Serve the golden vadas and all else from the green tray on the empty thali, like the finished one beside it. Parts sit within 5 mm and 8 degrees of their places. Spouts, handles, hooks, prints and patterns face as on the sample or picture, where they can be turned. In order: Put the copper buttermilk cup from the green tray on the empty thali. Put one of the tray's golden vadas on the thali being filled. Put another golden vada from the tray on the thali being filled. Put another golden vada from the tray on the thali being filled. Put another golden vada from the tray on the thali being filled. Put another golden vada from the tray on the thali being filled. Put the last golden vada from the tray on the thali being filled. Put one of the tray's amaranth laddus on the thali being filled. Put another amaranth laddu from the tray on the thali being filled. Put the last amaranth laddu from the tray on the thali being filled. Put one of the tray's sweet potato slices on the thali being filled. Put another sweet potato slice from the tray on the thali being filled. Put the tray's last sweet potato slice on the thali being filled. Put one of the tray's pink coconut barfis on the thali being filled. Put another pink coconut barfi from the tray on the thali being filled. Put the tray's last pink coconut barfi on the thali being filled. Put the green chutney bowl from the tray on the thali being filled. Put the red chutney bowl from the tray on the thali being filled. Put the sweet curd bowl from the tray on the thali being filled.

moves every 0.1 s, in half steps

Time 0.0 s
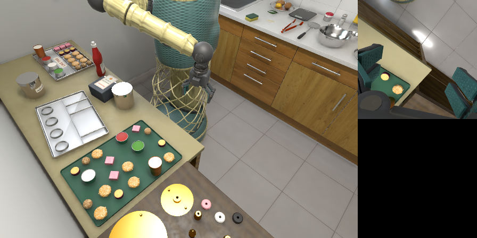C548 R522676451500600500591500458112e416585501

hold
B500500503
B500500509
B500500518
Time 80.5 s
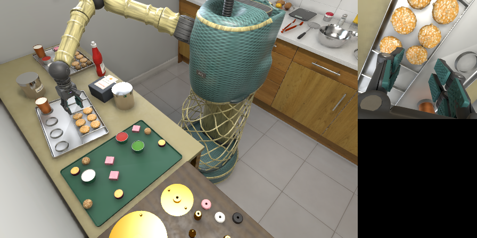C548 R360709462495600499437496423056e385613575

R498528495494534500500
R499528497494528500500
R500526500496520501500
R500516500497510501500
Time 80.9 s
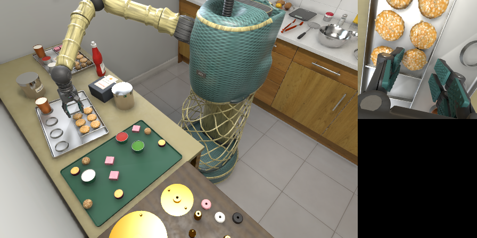C548 R359716461495600496420494440056e384615574

hold
R503498499500500500500
hold
R500500500500498500497
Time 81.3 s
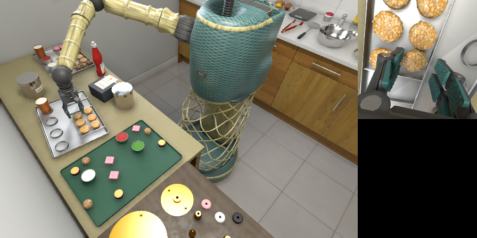C548 R359717461494600496419493442056e384615574

R501502503500488500500
R501504503503476499500
R501504503503470499500
R501506503503472499500
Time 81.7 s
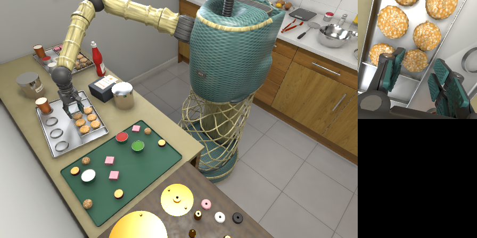C548 R359718462496600496428494430053e384616574

R503520503500482500500
R502532501
R500532500
R501520498
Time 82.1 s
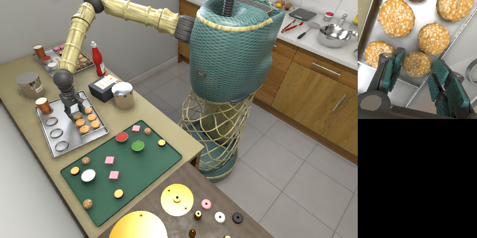C548 R359724462496600496434494425053e383618573

R503508499
hold
hold
R500500500500500500492
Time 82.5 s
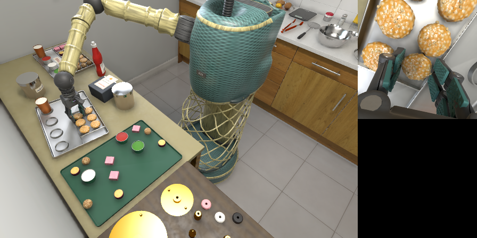C548 R360725462496600496434494425053e383618573

hold
hold
hold
hold
hold
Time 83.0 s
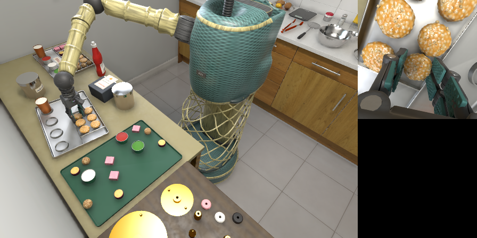C548 R359725462496600496434494425046e383618573

R500496500
R500494500500502500500
R499494502500514500500
R499496504500526500500
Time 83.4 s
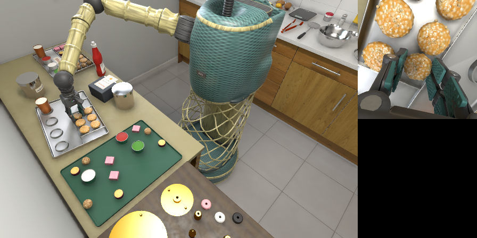C548 R359725463496600496431494428046e383618573

R498498506500532500500
R498500506500532500500
R498500506502532501500
R498500506502530501500
